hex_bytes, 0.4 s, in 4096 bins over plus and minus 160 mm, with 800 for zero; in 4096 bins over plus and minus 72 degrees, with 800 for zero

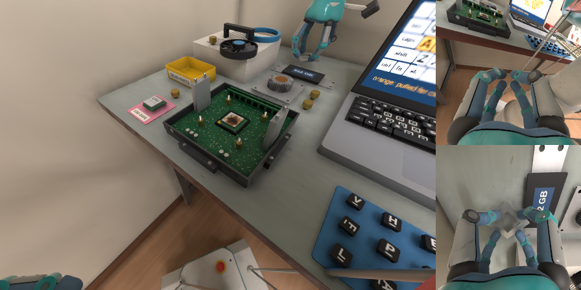R 254 177 489, -1 100 0, -100 -1 -6, 40, tips 0 -27 122, 27 0 122, 0 27 122, -29 0 122. L -127 192 -23, 81 27 52, 42 -89 -20, 13, tips 0 14 123, 13 0 124, 0 -13 124, -13 0 123. Base. Head -21 50. Camera 1065, 0 77 64, 100 0 0

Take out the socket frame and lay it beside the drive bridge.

77676F93A8068047CACD28008008008008008008008008008008008007E58057F98017F97F8E52800800800800800800800800800800800800800800800800800
